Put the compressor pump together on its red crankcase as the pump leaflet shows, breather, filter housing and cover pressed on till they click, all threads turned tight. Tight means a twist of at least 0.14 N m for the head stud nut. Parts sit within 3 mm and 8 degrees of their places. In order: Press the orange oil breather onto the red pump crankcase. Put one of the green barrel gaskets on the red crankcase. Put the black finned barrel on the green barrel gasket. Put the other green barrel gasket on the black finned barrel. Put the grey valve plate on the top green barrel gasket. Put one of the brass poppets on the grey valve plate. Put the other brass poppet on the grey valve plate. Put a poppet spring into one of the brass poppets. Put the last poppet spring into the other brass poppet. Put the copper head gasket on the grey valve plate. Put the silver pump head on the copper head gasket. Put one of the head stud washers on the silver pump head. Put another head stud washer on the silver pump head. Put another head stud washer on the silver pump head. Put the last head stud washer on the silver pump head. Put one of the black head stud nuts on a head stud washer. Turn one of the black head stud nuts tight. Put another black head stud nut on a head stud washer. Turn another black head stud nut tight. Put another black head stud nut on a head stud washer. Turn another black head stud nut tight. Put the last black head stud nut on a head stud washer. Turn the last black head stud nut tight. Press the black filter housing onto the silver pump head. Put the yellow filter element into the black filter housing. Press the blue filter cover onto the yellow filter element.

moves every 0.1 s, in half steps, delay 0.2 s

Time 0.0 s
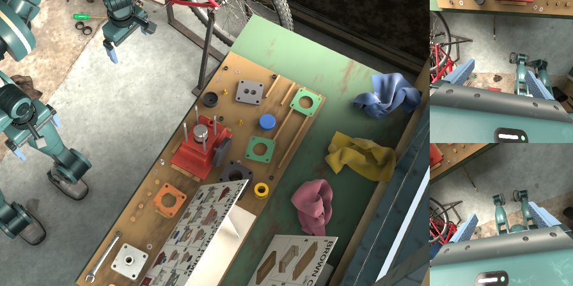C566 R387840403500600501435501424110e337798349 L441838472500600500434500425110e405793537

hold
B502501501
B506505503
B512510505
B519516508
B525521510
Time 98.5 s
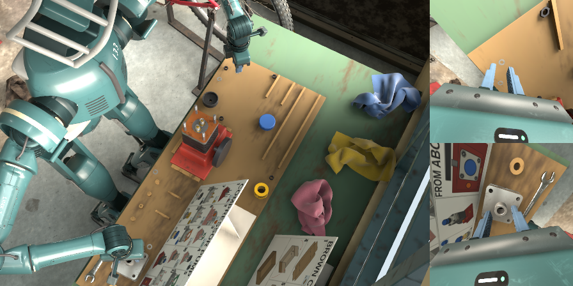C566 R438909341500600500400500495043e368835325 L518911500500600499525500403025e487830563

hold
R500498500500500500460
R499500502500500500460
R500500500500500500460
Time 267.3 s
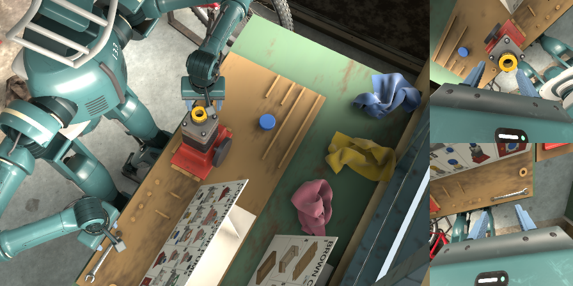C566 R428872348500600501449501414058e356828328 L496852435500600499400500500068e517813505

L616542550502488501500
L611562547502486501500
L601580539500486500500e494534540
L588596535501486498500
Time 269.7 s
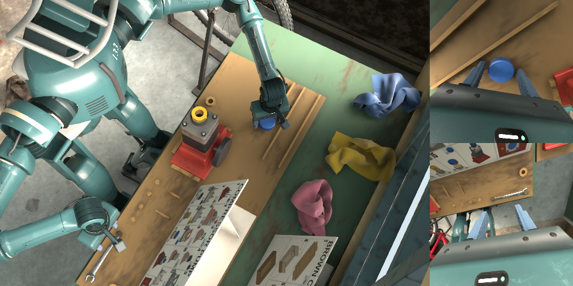C566 R428872348500600501449501414058e356828328 L541918452499600499403499475068e515843519

L500500500500500500460
L500500500500500500460
L500500500500500500460
L500500500500500500490
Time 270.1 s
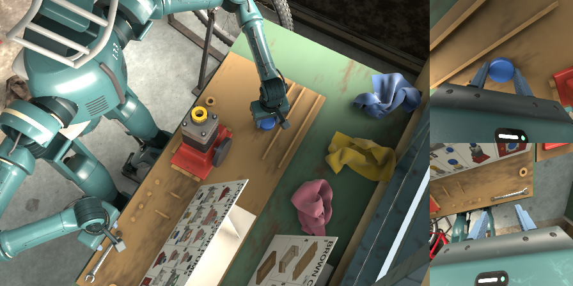C566 R428872348500600501449501414058e356828328 L541918452499600500403499475051e515843519

L500500500500500500490
L500500500500500500490
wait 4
L499470498
L497436495
L491398487e504456507
L483378480e506444500
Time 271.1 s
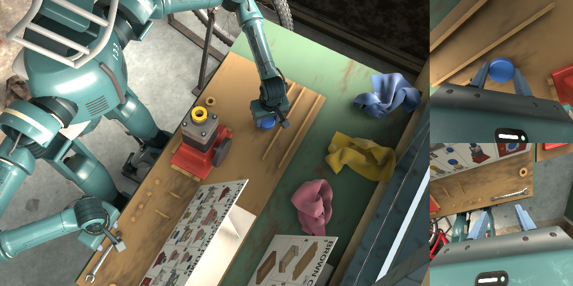C566 R428872348500600501449501414058e356828328 L541912451500600499403499475050e515841520

L474366469
L465368464
L454372459
L442376457500500500500
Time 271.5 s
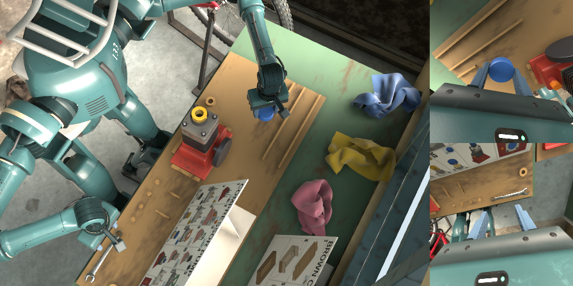C566 R428872348500600501449501414058e356828328 L536886446500600499403500475050e517830519

L430386456e505448464
L418394452e503446457
L405408450e501448450
L391426452
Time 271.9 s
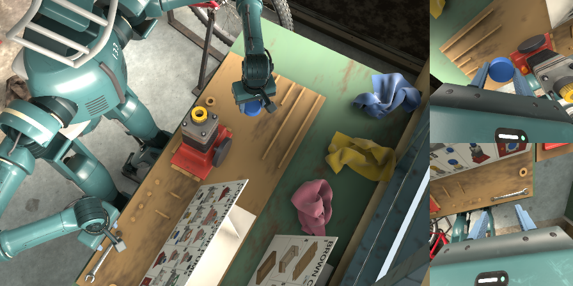C566 R428872348500600501449501414058e356827328 L521861437500600499403500475050e518819511

L386450457
L386476461
L408500472
L440516484
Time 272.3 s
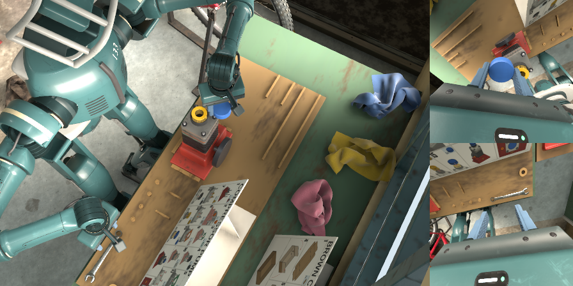C566 R428872348500600501449501414058e356828328 L498850428501600500403501475050e517811498

L471516493
hold
hold
hold
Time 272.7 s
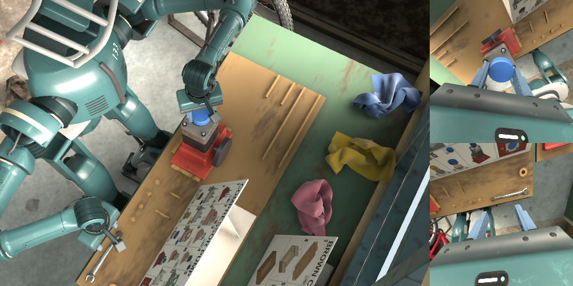C566 R428872348500600501449501414058e356828328 L490852426500600500403500475050e517812494

L497506516
L493510529
L493516529
L497518518
L498520506
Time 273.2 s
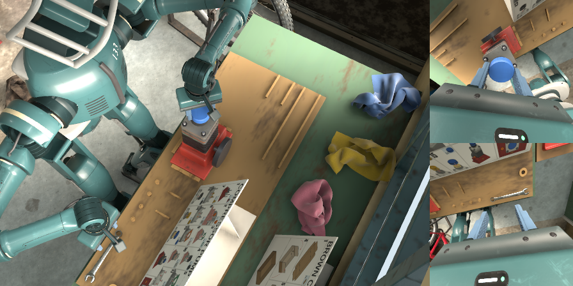C566 R428872348500600501449501414058e356828328 L489854430500600500403500475050e517813498

L499518502
L500512500
hold
hold
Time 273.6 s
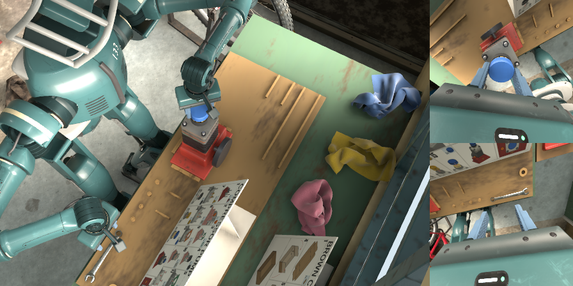C566 R428872348500600501449501414058e356828328 L489858431500600500403500475050e518815499

hold
L502508501
L502516501
L501518502e499502502
L502516501500500500500
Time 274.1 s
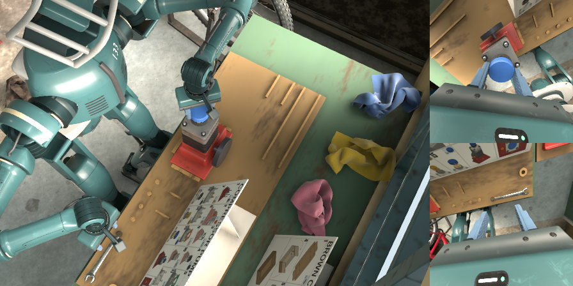C566 R428872348500600501449501414058e356828328 L489859431500600500403500475050e518816499

L502522501
L502526501
L502526501
hold
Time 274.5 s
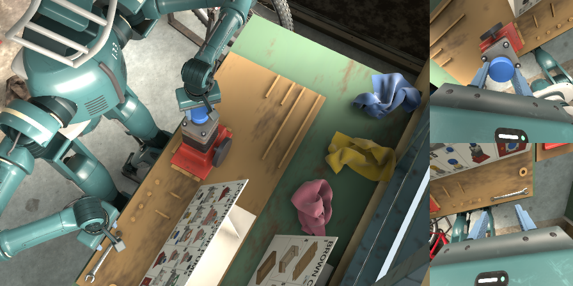C566 R428872348500600501449501414058e356827328 L489860431500600499403500475050e518815500

hold
L502516501
L502508501
L502502501
L502498501
L502496501
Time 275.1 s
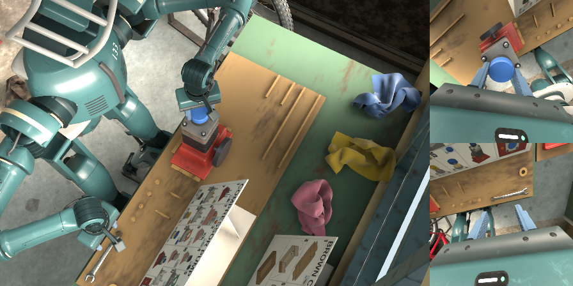C566 R428872348500600501449501414058e356828328 L489860431499600500403499475050e518815499

hold
hold
L502496501500500500513
hold
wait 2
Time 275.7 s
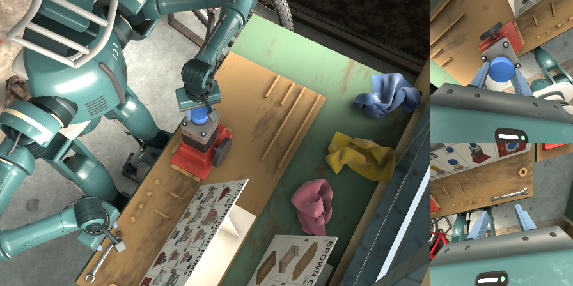C566 R428872348500600501449501414058e356828328 L489859431499600499403499475056e518815500

L500490500
L500470500
L504458501
L511462504
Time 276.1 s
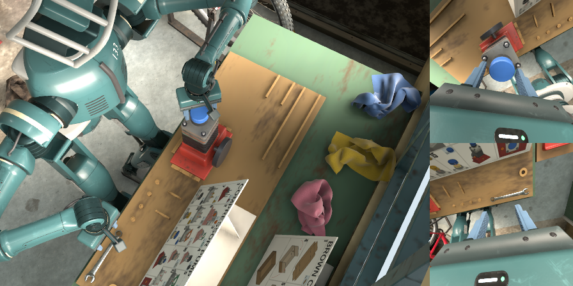C566 R428872348500600501449501414058e356828328 L489858431499600500403499475063e518814500

L527474515500492500500
L550486528500480500500
L572488545500460500500
L588486562502440501500e491498579
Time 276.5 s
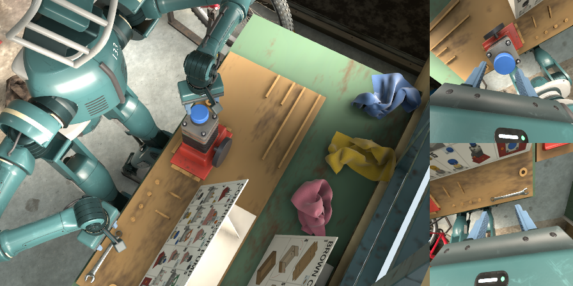C566 R428872348500600501449501414058e356828328 L493851433500600500404499472063e517812504

L583480569502436499500
L565478566501450498500
L543484551500470500500
L524494532500488500500
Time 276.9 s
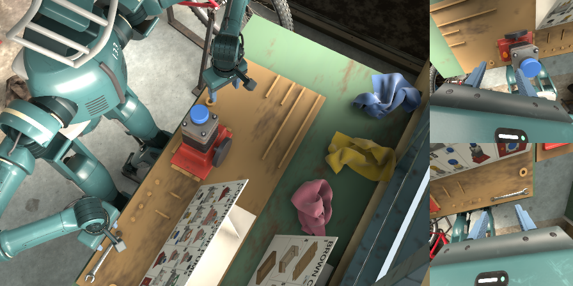C566 R428872348500600501449501414058e356827328 L509847445499600500422500437063e515812519

L510502516
L503504505
hold
hold
